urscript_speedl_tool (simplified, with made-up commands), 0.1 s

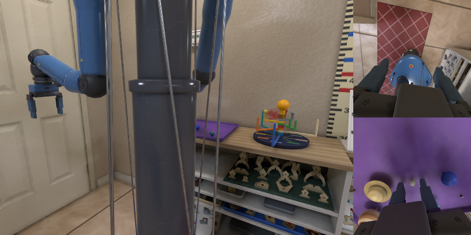R 61 294 1197, -1 100 0, 85 0 -53, 32. L -553 153 817, -3 100 2, 52 0 85, 94. Base. Camera 339, 0 21 98, 100 1 0

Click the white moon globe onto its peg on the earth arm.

right: speedl(in_tool([0.009, 0.000, 0.040, 0.00, 0.00, 0.00]), a=5)
right: rq_move(167)
left: speedl(in_tool([0.000, 0.000, 0.000, 0.00, 0.00, 0.00]), a=5)
left: rq_move(0)
set_base([0.000, 0.000, 0.00])
